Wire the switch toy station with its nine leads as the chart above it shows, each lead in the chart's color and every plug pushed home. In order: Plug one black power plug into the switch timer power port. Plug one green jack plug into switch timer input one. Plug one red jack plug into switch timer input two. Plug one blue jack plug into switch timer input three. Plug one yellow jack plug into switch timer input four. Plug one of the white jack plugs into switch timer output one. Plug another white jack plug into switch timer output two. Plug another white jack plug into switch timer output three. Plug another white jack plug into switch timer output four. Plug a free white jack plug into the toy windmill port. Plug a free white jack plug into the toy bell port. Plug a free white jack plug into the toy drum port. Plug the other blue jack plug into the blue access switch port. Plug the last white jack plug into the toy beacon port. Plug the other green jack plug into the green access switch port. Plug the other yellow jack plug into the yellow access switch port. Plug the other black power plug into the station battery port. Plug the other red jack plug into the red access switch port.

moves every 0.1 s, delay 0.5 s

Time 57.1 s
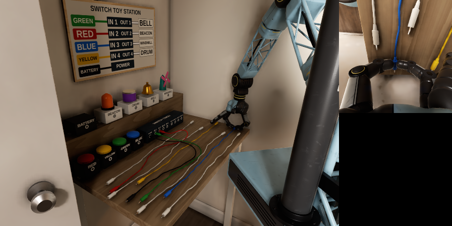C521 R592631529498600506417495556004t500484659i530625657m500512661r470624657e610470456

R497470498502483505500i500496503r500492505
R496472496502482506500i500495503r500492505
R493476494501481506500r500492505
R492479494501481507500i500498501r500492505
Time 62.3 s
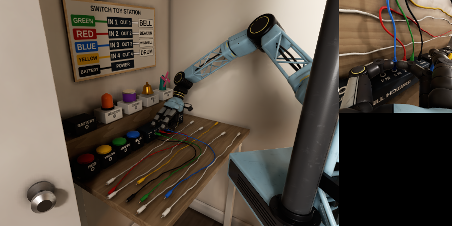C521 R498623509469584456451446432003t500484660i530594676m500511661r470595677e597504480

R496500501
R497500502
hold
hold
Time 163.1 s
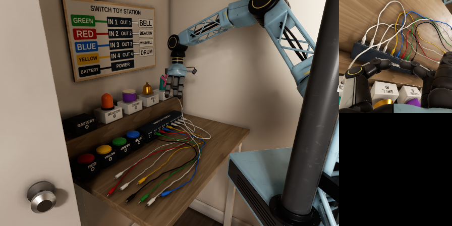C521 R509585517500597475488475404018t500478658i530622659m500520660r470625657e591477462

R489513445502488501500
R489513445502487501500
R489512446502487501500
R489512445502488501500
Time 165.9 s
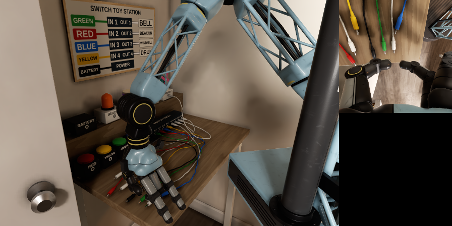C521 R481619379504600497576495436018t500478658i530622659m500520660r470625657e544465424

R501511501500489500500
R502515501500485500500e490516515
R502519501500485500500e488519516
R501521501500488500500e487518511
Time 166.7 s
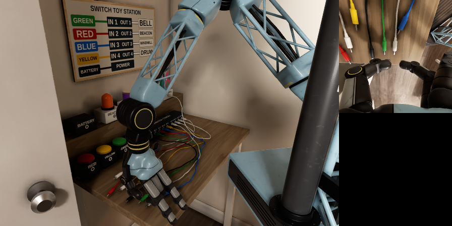C521 R481623379505600497585495448018t500478658i530622659m500520660r470625657e541469427

R510501513e508492499
R511501514500500500500
R510501515
R509501514
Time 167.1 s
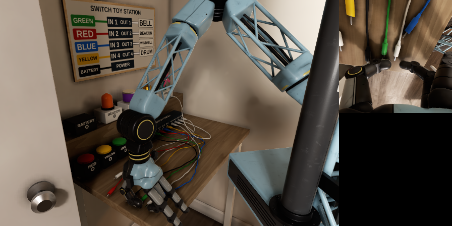C521 R482632380505600498590494458018t500478658i530622659m500520660r470625657e537476433

R507501510
R506501507t500499501
hold
hold
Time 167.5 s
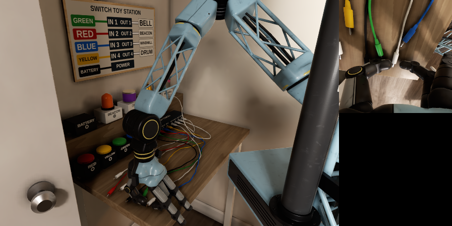C521 R485632385505600498591495458018t500479657i530622659m500520660r470625657e541474433

hold
R502502502t500499502
R503502503
R503502503t500498502
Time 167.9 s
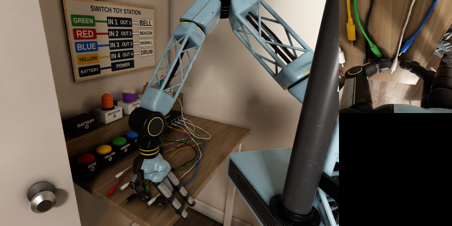C521 R488632388505600498591495458018t500479657i530622659m500520660r470625657e543473434

hold
hold
R501499501t500500501i500502498m500498500
R501497501t500504501m500495500
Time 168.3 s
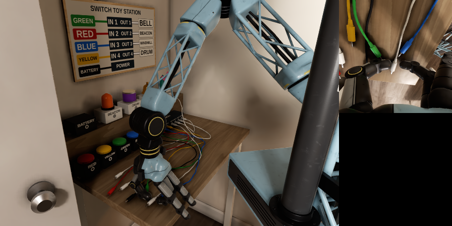C521 R488632388505600498591495458018t500479657i530622659m500520660r470625657e543473435

hold
Rt500505500i500503497m500495500
Rt500504500m500495500
R500499500t500504500m500495500
Rt500504500m500495500
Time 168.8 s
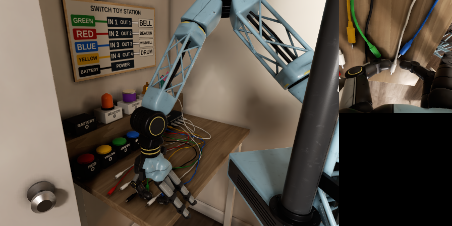C521 R489632389505600498591495458017t500479658i530622660m500519660r470625657e544473435

Rt500503497i500503497m500493496r500499501
Rt500512491i500500499m500479486r500496503
Rt500520484i500497503m500468474r500492507
R500498500t500522483i500494504m500466471r500493506
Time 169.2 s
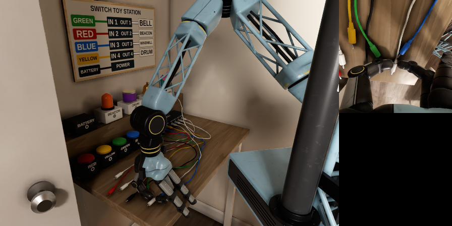C521 R489631389505600498591494458007t500483658i530621660m500514660r470625657e544473435

R500495500t500523484i500494505m500464471r500492506
R500490500500501500500t500520487i500492506m500468476r500492506
R500483501499504499500t500517489i500492505m500472480r500492506
R500474503498511497500t500514491i500492505m500477484r500492505
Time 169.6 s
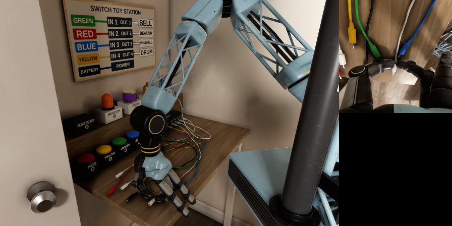C521 R489631389505600498590494458003t500485658i530618663m500511660r470622659e544473435

R501468510498516496500t500512492i500494503m500479486r500492505
R501465522497518495500t500515491i500494503m500476483
R502465535496519495500t500517488m500472479r500494503
R503466545496518495500t500519487i500495502m500469476
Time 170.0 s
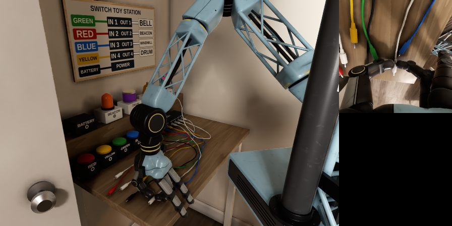C521 R489629389505600498590494457003t500485658i530612667m500511661r470614666e546471435

R503467548496517496500t500522485i500496502m500466472r500496502
R503468549496517496500t500524482i500496502m500464468r500496502
R504470551495518496500i500496502r500496502
R504472552495518496500t500523483i500497501
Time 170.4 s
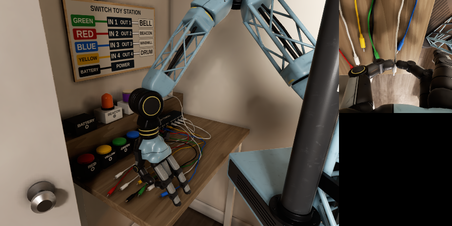C521 R489615395509599493578488439003t500485658i530602673m500511661r470605672e559465437

R503474553495518497500r500498501
R503478555495519497500
R503482556495519497500
R503487558495519498500
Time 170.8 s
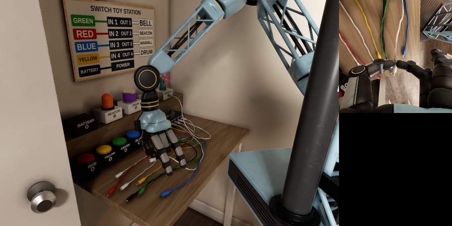C521 R490601414512598485560481422003t500485658i530597676m500511661r470599675e574463442

R503492558495519498500
R504496558494519498500
R503498558494519499500
R503500558494519500500
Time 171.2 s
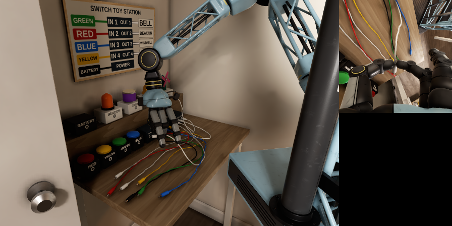C521 R491591435510596474537472411003t500485658i530594676m500511661r470597676e584464447

R503500558495519500500
R503501557495519500500
R503501557495519501500
R504501557495519501500
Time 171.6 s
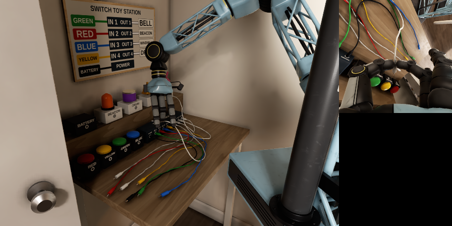C521 R493588458505593464511464407003t500485658i530594676m500511661r470597676e589471456

R504500557495520502500
R502500556495519502500
R503501555495519503500
R501503553496518503500
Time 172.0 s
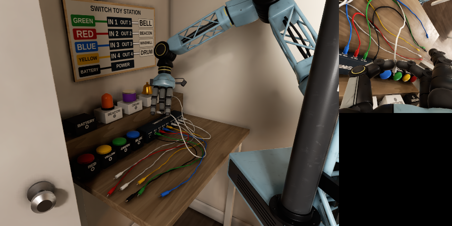C521 R493588479495591458489458410003t500485658i530594676m500511661r470597676e591477462

R497504547497515503500
R490507535498510502500
R487509523
R488508512
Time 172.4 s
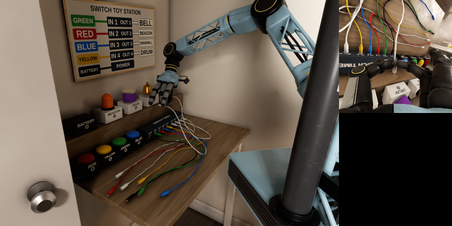C521 R494588505480586454464449422003t500485658i530594676m500511661r470597676e595490472

R492505506501501500500t500523484r500499500
Rt500520486i500499500m500466472r500498500
Rt500517489i500496502m500470477r500496501
Rt500514491i500493503m500475481r500493503
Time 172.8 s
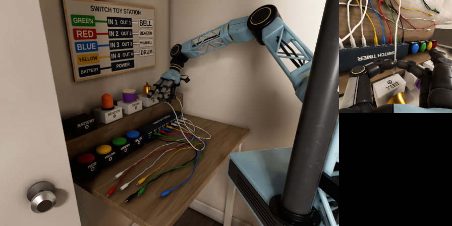C521 R493589522469583454452445432003t500485658i530594676m500511661r470597676e594497477

Rt500511493i500495502m500479485
Ri500499500m500480486r500498501
R499499501500499500500t500511494i500504498r500502499
R497499503499499499500r500504498
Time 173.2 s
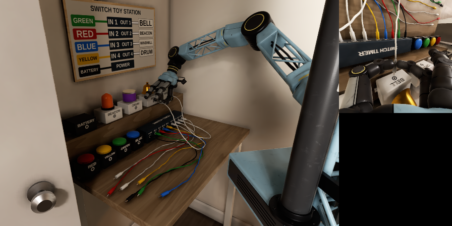C521 R489592525468583455451445432002t500485658i530594677m500511661r470595676e591502478

R495500505499498498500
R493500506498498498500
R492500505i500502499r500502499
R493500505
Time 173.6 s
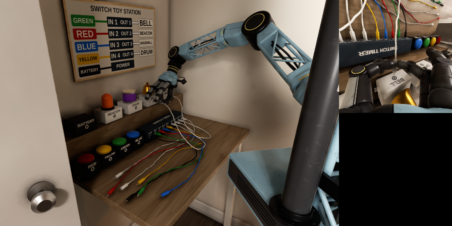C521 R489592525468583455451445432003t500485658i530589678m500511661r470589679e590502478

R494499503t500512493m500479485
R494499504t500514491i500501500m500475481
R495500503t500517489m500471478
Rt500519487m500468474
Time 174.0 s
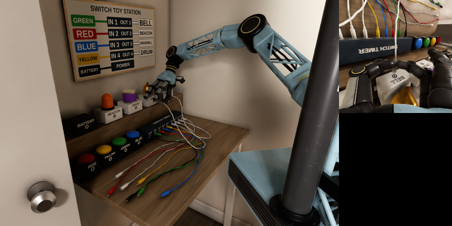C521 R488591527471583453452445432003t500485658i530592677m500511661r470593677e586505479

R496500501t500521485m500466470
Rt500524483m500463466
hold
R496499502
